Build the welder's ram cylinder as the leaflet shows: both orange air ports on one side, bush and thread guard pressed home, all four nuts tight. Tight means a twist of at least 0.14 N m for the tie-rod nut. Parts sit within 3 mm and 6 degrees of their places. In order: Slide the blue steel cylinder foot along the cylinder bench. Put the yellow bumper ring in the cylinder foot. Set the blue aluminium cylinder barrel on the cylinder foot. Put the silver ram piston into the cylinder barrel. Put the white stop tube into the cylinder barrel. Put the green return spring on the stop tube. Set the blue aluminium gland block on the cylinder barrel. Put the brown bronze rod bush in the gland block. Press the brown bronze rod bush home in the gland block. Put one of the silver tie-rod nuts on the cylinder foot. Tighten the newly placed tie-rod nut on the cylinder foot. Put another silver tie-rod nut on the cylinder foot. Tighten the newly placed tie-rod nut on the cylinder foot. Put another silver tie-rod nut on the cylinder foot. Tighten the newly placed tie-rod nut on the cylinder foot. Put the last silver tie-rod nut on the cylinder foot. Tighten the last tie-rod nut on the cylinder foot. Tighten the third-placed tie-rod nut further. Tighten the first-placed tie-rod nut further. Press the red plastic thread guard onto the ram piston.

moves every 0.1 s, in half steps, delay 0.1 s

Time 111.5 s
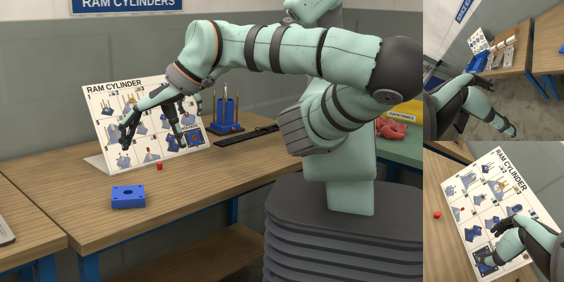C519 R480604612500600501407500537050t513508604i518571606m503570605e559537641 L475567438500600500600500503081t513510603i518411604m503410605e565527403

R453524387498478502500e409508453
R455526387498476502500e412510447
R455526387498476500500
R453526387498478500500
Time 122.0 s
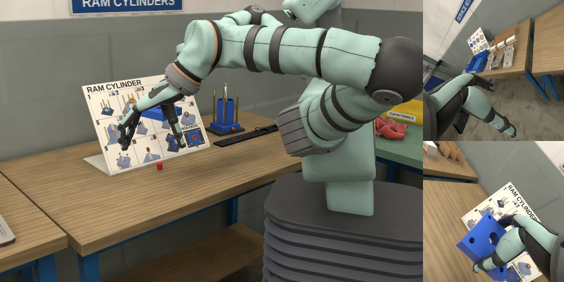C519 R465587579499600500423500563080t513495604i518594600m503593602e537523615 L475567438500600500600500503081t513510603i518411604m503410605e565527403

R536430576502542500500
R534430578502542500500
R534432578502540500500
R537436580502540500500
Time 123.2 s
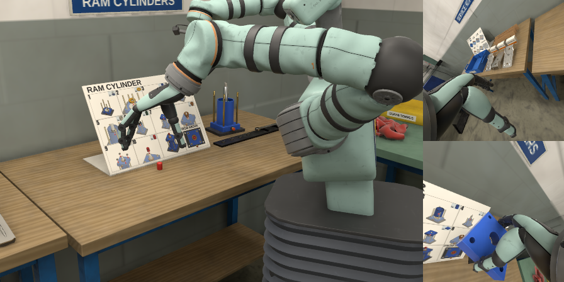C519 R489565636499600500505500600080t513496604i518594600m504594601e562514628 L475567438500600500600500503081t513510603i518411604m503410605e565527403

R543498595502540500500e515520524
R543506595502540500500e510528527
R542516593502540500500
R542524591502542502500
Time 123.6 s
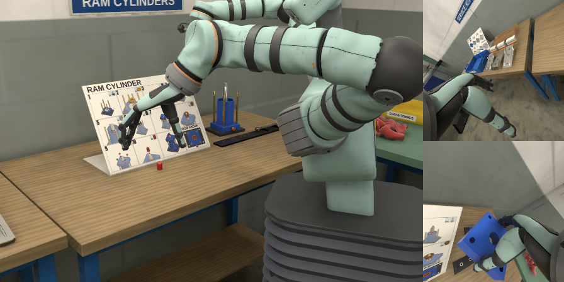C519 R498567657499600500534500594080t513496604i518594600m504594601e566519633 L475567438500600500600500503081t513510603i518411604m503410605e565527403

R540530590502542502500
R539534586502540500500
R539538586502540500500e487542522
R539536586502540500500
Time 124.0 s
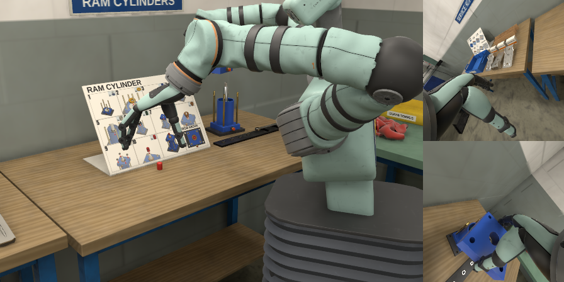C519 R506576676499600501561500579080t513496604i518594600m504594601e565526638 L475567438500600500600500503081t513510603i518411604m503410605e565527404

R539534582502536500500
R535530570502532502500
R527520553502526502500
R519510534502518500500
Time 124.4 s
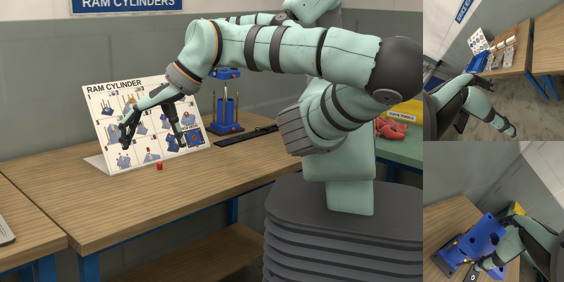C519 R513584692499600501579501562080t513496604i518594600m504594601e561534640 L475567438500600500600500503081t513510603i518411604m503410605e565527404

R510502517
hold
hold
R503492496502500500500
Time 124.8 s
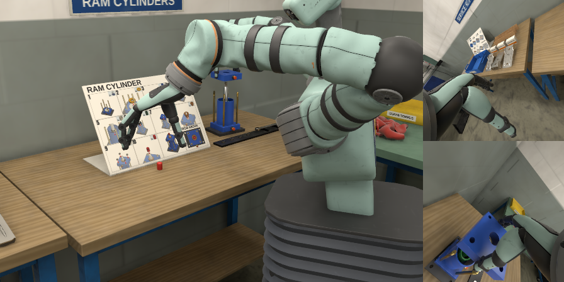C519 R514585695499600501581500559080t513496604i518594600m504594601e559535640 L475567438500600500600500503081t513510603i518411604m503410605e565527404

hold
hold
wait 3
R503492494
hold
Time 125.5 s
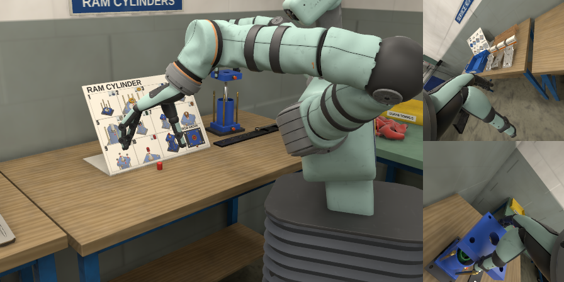C519 R514585694499600502581500559080t513496604i518594600m504594601e560535640 L475567438500600500600500503081t513510603i518411604m503410605e565527404

hold
hold
R499508496498500498500
R499522494
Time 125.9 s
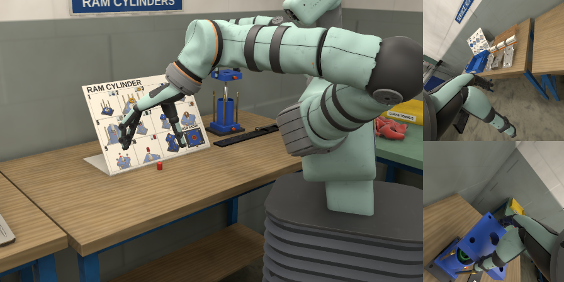C519 R514586694500600501581500559080t513496604i518594600m504594601e559535640 L475567438500600500600500503081t513510603i518411604m503410605e565527404

R501532496
R502534498
R504530497
R503522496t501525500i499481504m500488502
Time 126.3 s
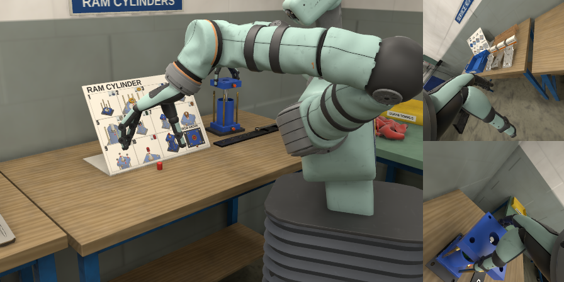C519 R514595694500600501581499559080t513496604i518594600m504594601e559539642 L475567438500600500600500503081t513510603i518411604m503410605e565527404

R501508496
hold
hold
hold
hold
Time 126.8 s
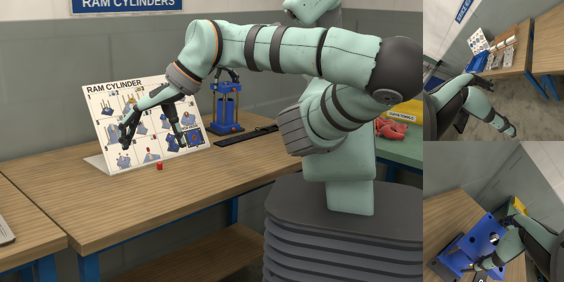C519 R514596694500600501581500559080t514496604i517594600m503594602e559540642 L475567438500600500600500503081t513510603i518411604m503410605e565527403

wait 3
R504498497498500500500
R504502499
R504504499t499525500i500481505
R502504498
R502504498
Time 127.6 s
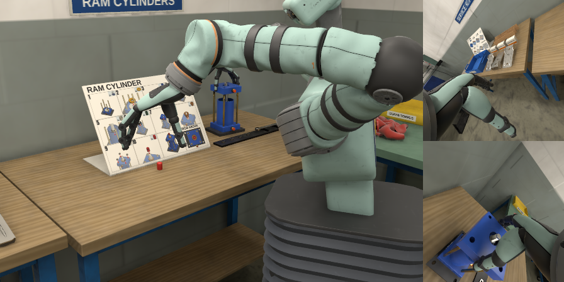C519 R514598694500600499581500559080t514496604i518594600m504594602e559541642 L475567438500600500600500503081t513510603i518411604m503410605e565527404

R502506498
R503512496
R503516496
R502516498
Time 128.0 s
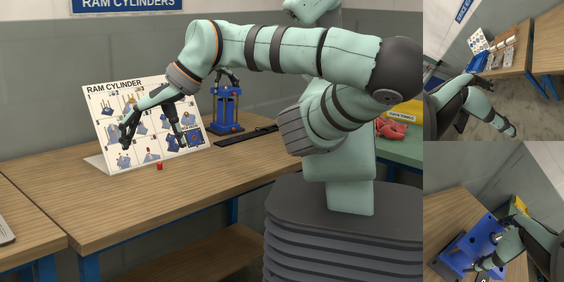C519 R514602694500600500581500559080t513496604i518594600m504594602e559543643 L475567438500600500600500503081t513510603i518411604m503410605e565527404

R502514498
R504510497
R504506497500500500500
hold
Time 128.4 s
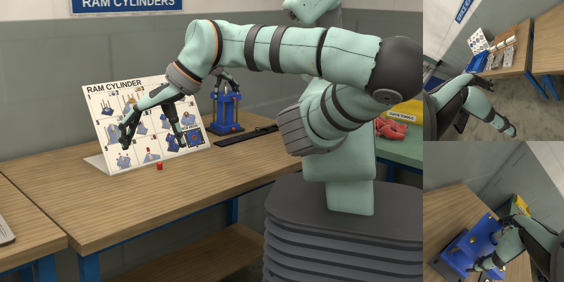C519 R514607694500600499581500559080t513496604i518594600m504594602e558545643 L475567438500600500600500503081t513510603i518411604m503410605e565527404

R502496498
R502496498
hold
R502498498t499519502i500486504m500491502
Rt500506501i500495502m500497501
Rt500499500i500501500m500501500
Ri500502499m500502499
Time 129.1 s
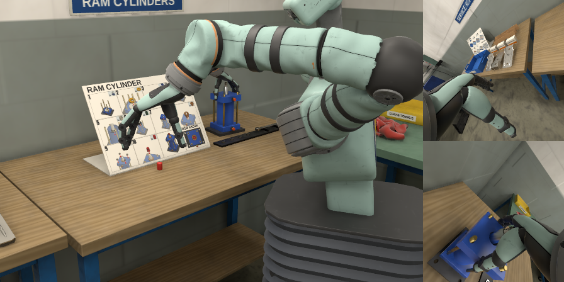C519 R514607694500600500581500559080t513495604i518595600m504595602e558545643 L475567438500600500600500503081t513510603i518411604m503410605e565527403

R502496498t500499500i500502498m500502498
R502486498t500499500i500502498m500502498
R502474500t500494499i500506496m500506496
R502460500t500487495i499511492m500511492
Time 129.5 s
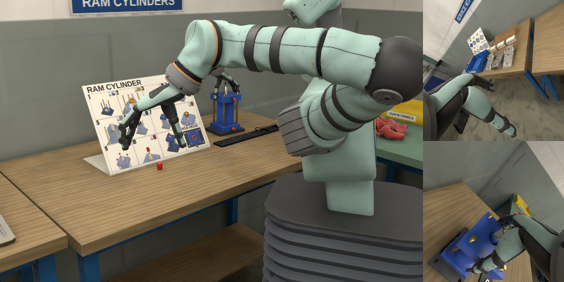C519 R514605694500600499581500559080t513493604i518598598m504597600e558544643 L475567438500600500600500503081t513510603i518411604m503410605e565527404

R504448497t501484492i499510493m500509494
R502432498t500488493i500506496m500505497
R503422496t498493495i500501500m500500501
R517430480t499498498i500498502m500497503
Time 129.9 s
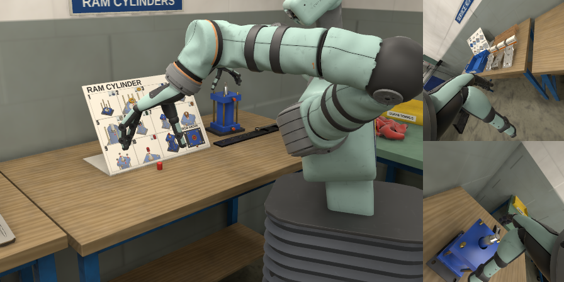C519 R514593694500600500581500559080t513478597i518608591m504607594e559537641 L475567438500600500600500503081t513510603i518411604m503410605e565527404

R534446463t500499499i500496503m500496503
R546468450i500496504
R551488443i500496503
R544498450
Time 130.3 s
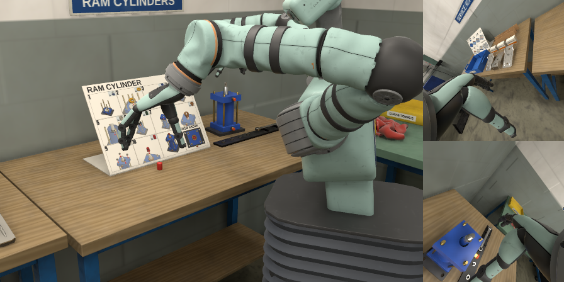C519 R521583685499600500580500559080t513476595i518605594m504603597e573530642 L475567438500600500600500503081t513510603i518411604m503410605e565527403

R533500461i500498501
R517500480
hold
R502498498
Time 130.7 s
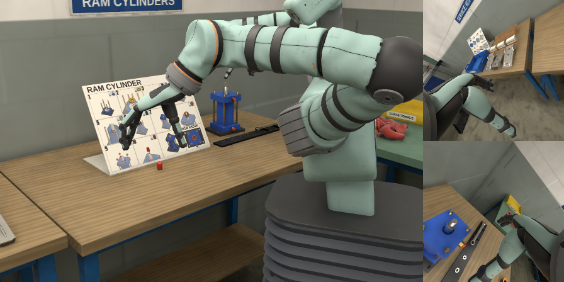C519 R527584678500600500581500559080t513476596i518602596m504603597e578530643 L475567438500600500600500503081t513510603i518411604m503410605e565527403

R504498497
hold
B499499500
B495495500
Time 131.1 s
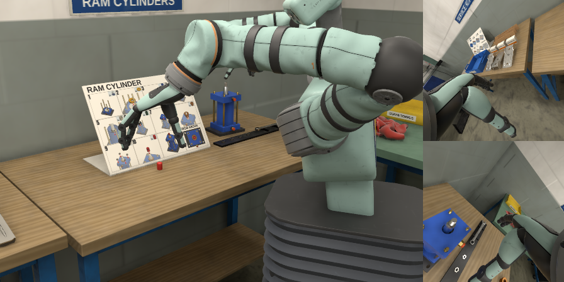C519 R527584678500600500581500559080t513476596i518602596m504603597e579530643 L475567438500600500600500503081t513510603i518411604m503410605e565527404

B488487499
B479478499
B471470499
B465464498
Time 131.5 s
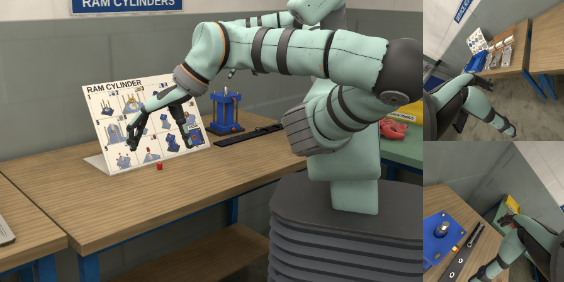C519 R535584682501600500581500559080t513476596i518602596m504603597e591530649 L483568442501600500600499502081t513510603i518411604m503410605e577527410

B461459498
B458456498
B457456498
B458457498
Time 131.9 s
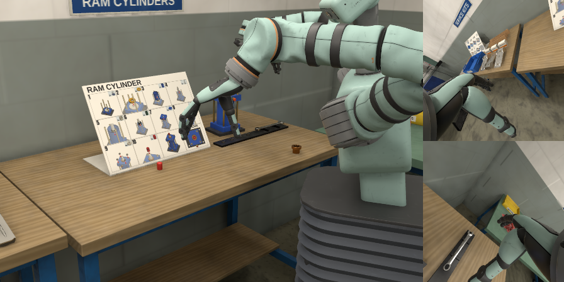C519 R560584695500600499581500558080t513476596i518602596m504603597e614530661 L506567455500600500600500502081t513510603i518411604m503410605e598527421

B461460498
B467465499
B474472499
B481481499
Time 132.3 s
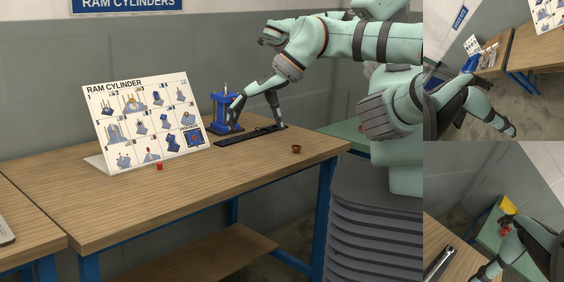C519 R582584706500600499581501558080t513476596i518602596m504603597e633530670 L528566466500600499600500501081t513510603i518411604m503410605e617527431

B489490499
hold
hold
hold
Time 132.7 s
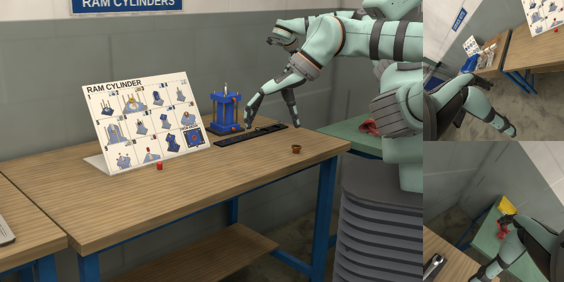C519 R587584708500600500582500558080t513476596i518602596m504603597e637529672 L532567468500600500600500501081t513510603i518411604m503410605e620527433

hold
hold
hold
hold
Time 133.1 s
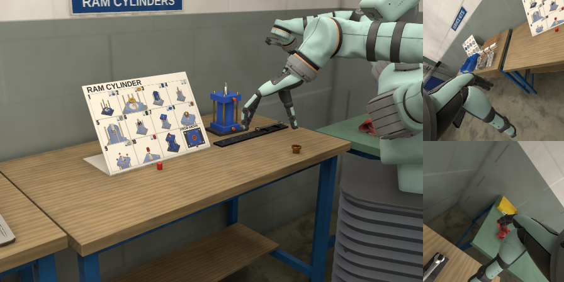C519 R587584708500600499582500558080t513476596i518602596m504603597e638530672 L531567469500600500600500501081t513510603i518411604m503410605e620527433

hold
hold
hold
R501508480500498500500t500504503i500495504m500495504
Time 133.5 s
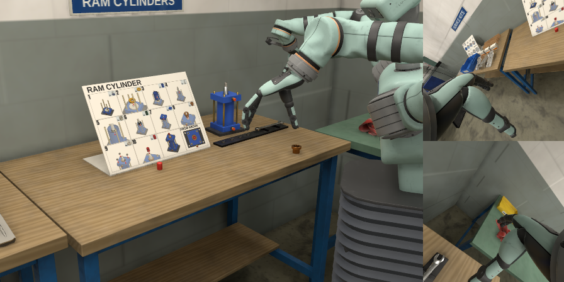C519 R586584708500600500582500558080t513476596i518602596m504603597e637530672 L531567468500600500600500501081t513510603i518411604m503410605e620527433

R500520456500496500500t500510506i500490507m500489507
R495532434500494500500t500511506i500488507m500488507
R493542416500492500500t500509505i500486506m500487505
R491550402500490500500i500486504m500488503
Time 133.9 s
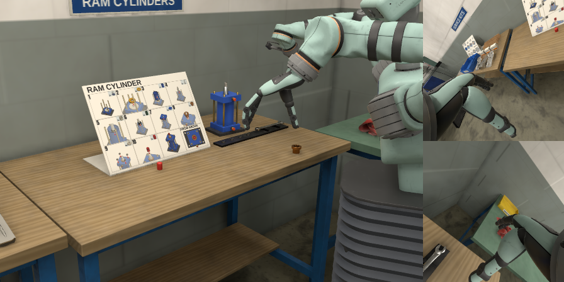C519 R585590697500600500579500561080t513485601i518592603m504593604e638531673 L531567468500600500600500501081t513510603i518411604m503410605e620527433

R492554394498490500500t500504502i500490502m500489501
R492556392498490500500t500508502i500492501m500489500
R492556392498490500500t500512502i500490500m499488500
R490556392496490503500i500495500m499495500
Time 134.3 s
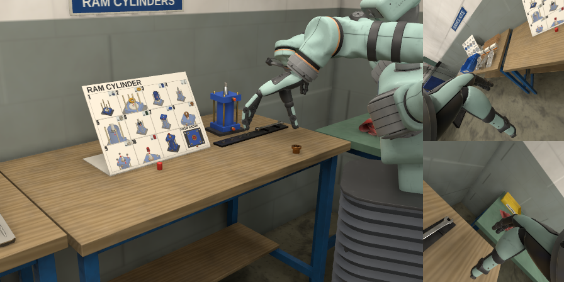C519 R583603674501600501574499567074t513492604i518579605m504579605e631533673 L531567468500600500600500501081t513510603i518411604m503410605e620527433

R490556392496490503500t500511500i500496500m500495500
R492556392498490500500t500502500m500499500
R492556394498490500500t500512501i500490500m500494500
R491550402496490501500t500502500i500497500m500499500
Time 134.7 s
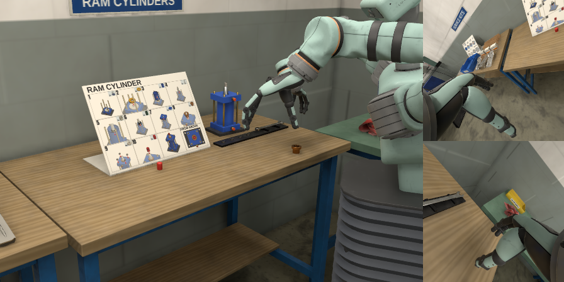C519 R581616651500600502569499573058t513503605i518574606m503573605e614539669 L531567468500600500600500501081t513510603i518411604m503410605e620527433

R493542416496492501500i500499500
R496532438498494500500t500499499
R499520460498496500500t500502500i500498500m500498500
R499510480t500515499i500489499m500494499
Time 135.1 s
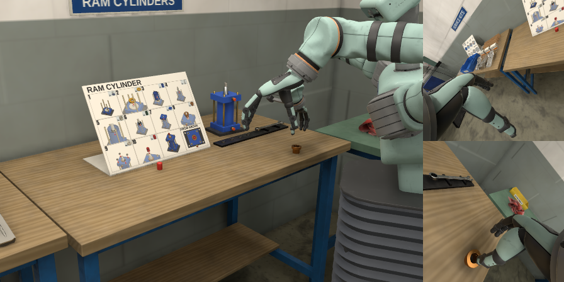C519 R579624634500600501564499577053t513506605i518571606m503572605e602545664 L531567468500600500600500501081t513510603i518411604m503410605e620527433

R501502494t500502500i500499500m500499500
Rt500498500i500504500m500502500
hold
hold
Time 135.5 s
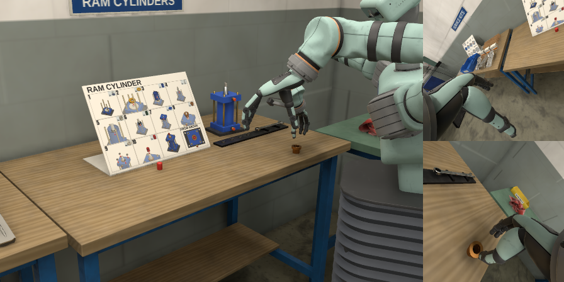C519 R579625633500600500564500577047t513510605i518569606m503570605e601546664 L531567468500600500600500501081t513510603i518411604m503410605e620527433

hold
R502498502
R501498504
hold
